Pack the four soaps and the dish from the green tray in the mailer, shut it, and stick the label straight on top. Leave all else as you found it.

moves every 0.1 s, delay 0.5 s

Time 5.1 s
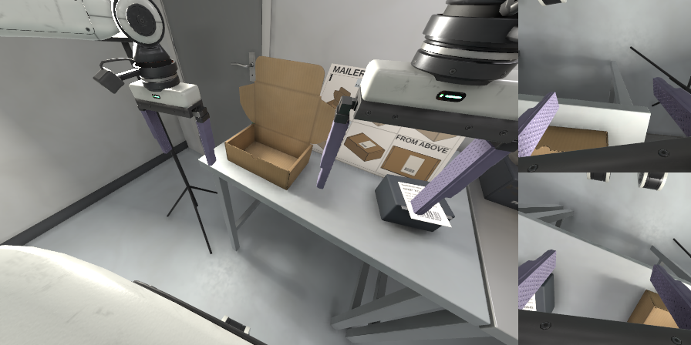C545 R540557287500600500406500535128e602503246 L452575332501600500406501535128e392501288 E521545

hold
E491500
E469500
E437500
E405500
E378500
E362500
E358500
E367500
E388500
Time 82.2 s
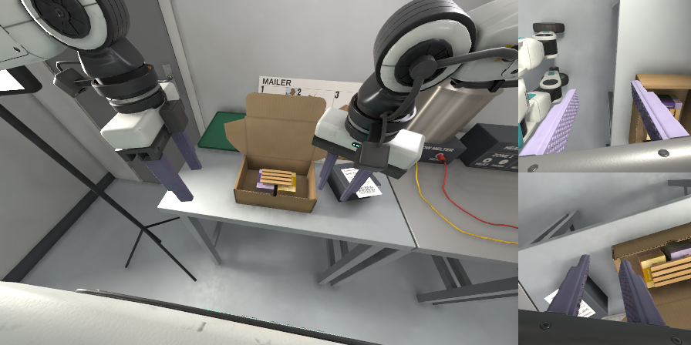C549 R539579302506599509422499563050e602502263 L464574304509600500499501600051e387521285 E509549

R511489529499519503500 L509494537501503501500e524496513
R512490530500519503500 L508494538501503501500e525496512
R512491530500519502500 L508495537501503501500
R510493532499519502500 L508497537501503501500
R508496534499519502500 L507499538501502501500
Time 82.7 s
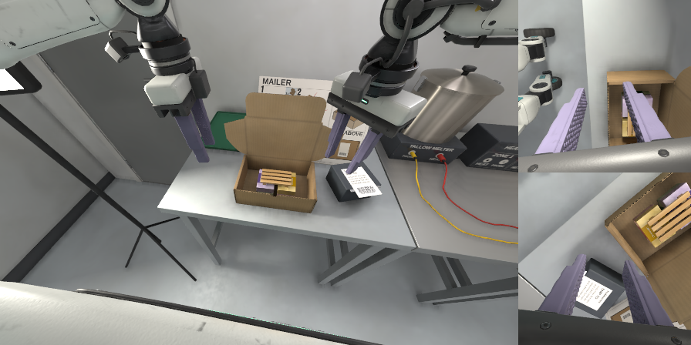C549 R545574317504600505448498585050e600502264 L468571323507600499503501600050e396519292 E509549

R506500536499519502500 L507501538501502501500
R505503535500518502500 L506502537502503501500
R504503529500515502500 L505502530
R503501521500510501500 L503502521501501501500
R501500511501505500500 L501501510
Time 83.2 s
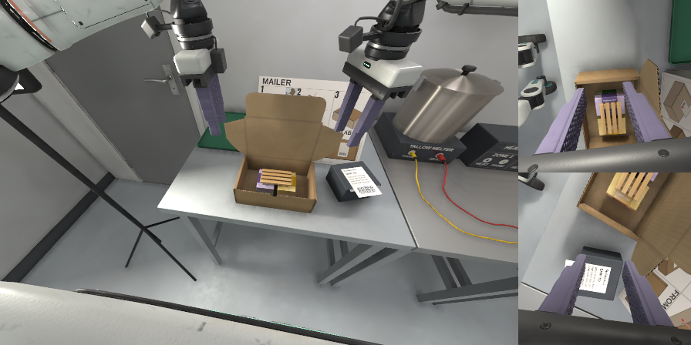C549 R552568335500600501486499599050e591504272 L473568345505600498510501600050e415518300 E509549

L500500503
hold
hold
hold
hold
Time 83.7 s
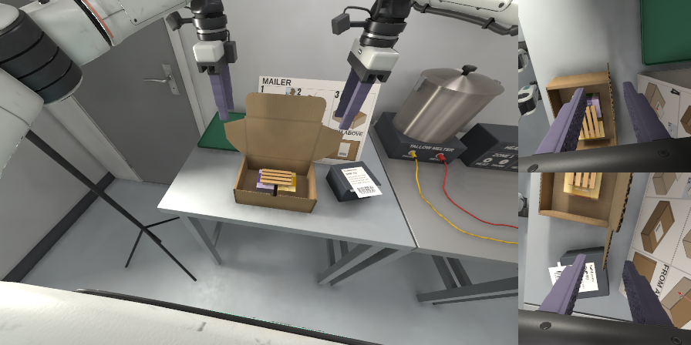C549 R554569350496600499513501599050e580509279 L475569361503600498513501599050e429518303 E509549

hold
R500500501 L501500501
hold
hold
L500500500
hold
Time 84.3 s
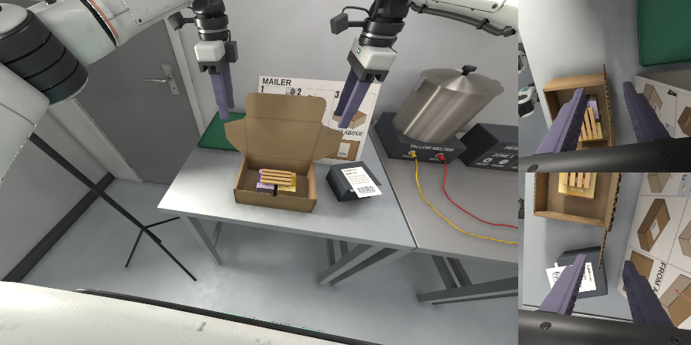C549 R554569350497600501513500599050e580509279 L475569361503600499513500599050e428518303 E509549

R500505500500500500490 L500505500500500500490
R500515500 L500514500e495504500
R500523500 L501523500e493507500
R499527500 L501527500
R499525500 L501525500
R499519500 L501519500
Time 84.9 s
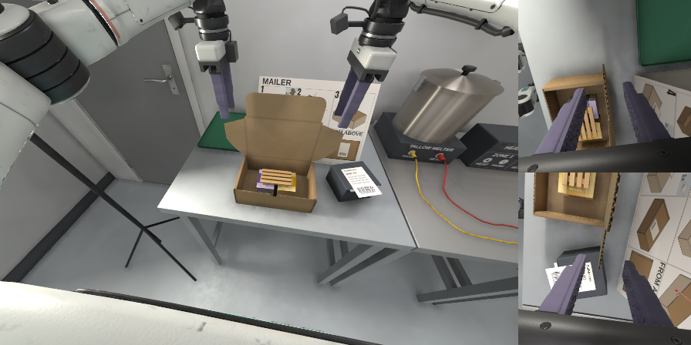C549 R554570351497600501513500599050e580510279 L476570361503600499513500599050e429519304 E509549

R500512500 L500511500
hold
L500501500
hold
hold
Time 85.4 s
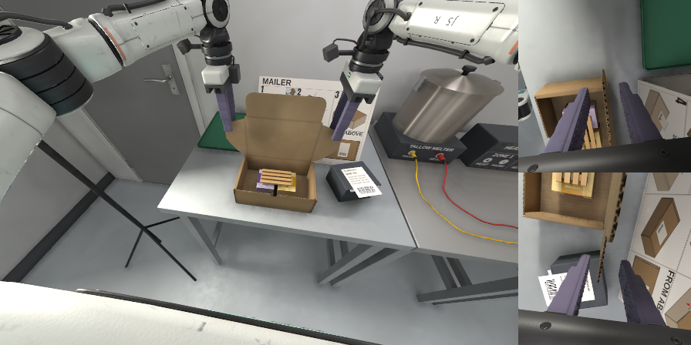C549 R554582351497600500513500599040e583515280 L476582361503600499513500599040e426524304 E509549

R500500500500500500460 L500499500500500500460
hold
hold
hold
hold
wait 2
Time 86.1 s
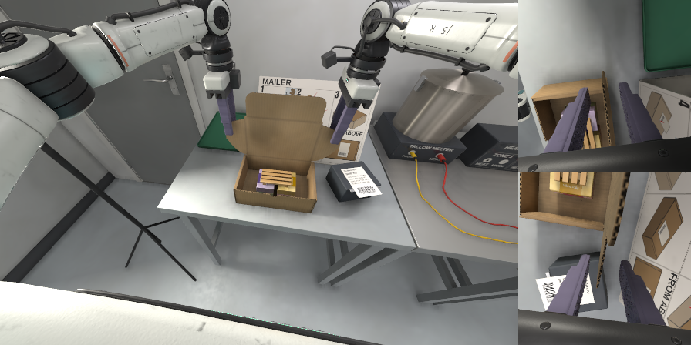C549 R554583351497600501513500599040e583515280 L476583361503600499513500599040e426525304 E509549

hold
R499500500500503500500 L500500499500498500500
R499500498500508500500 L500500497501493500500
R498500496501512500500 L500500495501488500500
R498500494501516500500e507491494 L501500494501484500500
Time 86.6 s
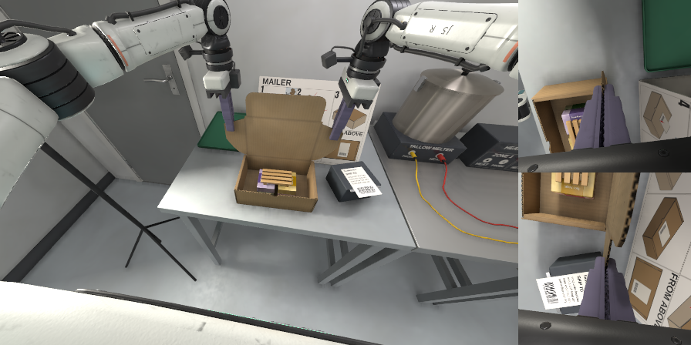C549 R554583351497600500513500599002e583515280 L476583361503600499513500599002e426525304 E509549

R497500493501518500500 L501500493501482499500
R496500492501518500500 L501501492501482499500
R496500492501518501500 L502501492501482499500
R496500492501519501500 L502501492501481499500
R495500493502519501500 L503501492501481499500e493495497
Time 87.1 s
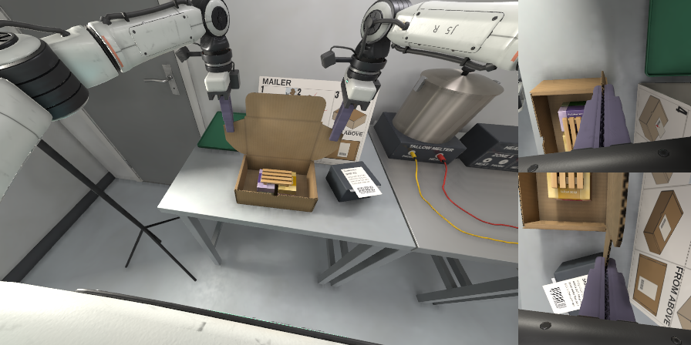C549 R554584349497600502530499595002e585513279 L476583359503600501496499600002e423525304 E509549

R495501493502518501500 L503501492502481499500
R494501493502518501500 L503501492502482499500
R494501493503518501500 L503501492503482498500
R493501493503518501500e502489493 L504502492503482498500
R493502493504518501500e502489493 L504502492503482498500
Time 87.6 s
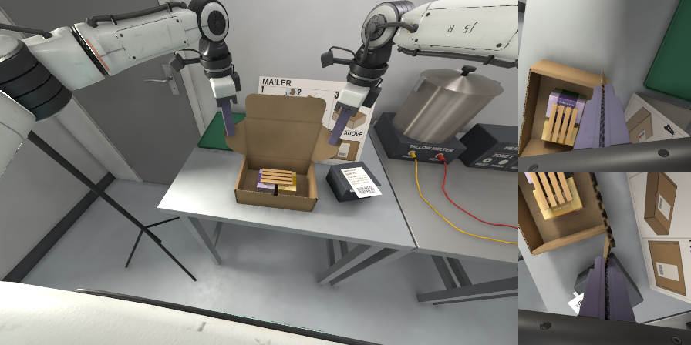C549 R552584345498600505558497581002e589510276 L476584355504600504466497594002e418524303 E509549

R493502493504518502500e502490493 L505502492504482497500
R493502493504517502500 L505502492504482497500
R493502493504517502500 L505502493504482497500
R493502494505517502500 L505503493504482497500
R492503494505517503500 L505503493504482496500
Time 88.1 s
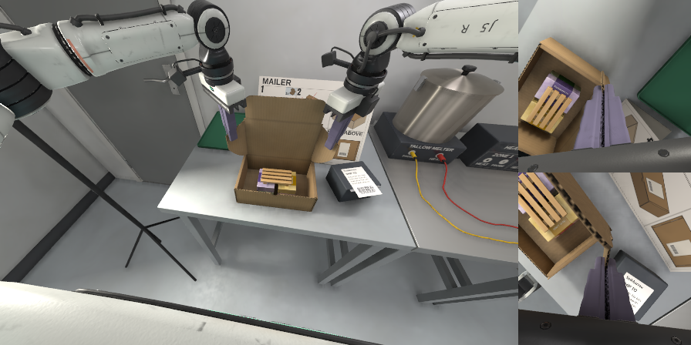C549 R548584341500599512584494553002e591504272 L478584350504599512434494574002e413522301 E509549

R492503494505517503500 L505503493505483496500e496496498
R492503495506517503500 L505503493505483496500
R493503494506517504500e500496497 L505503493505483495500
R493504495506517504500e503501498 L506503494505483495500
R493504495506517504500 L506504494505483495500
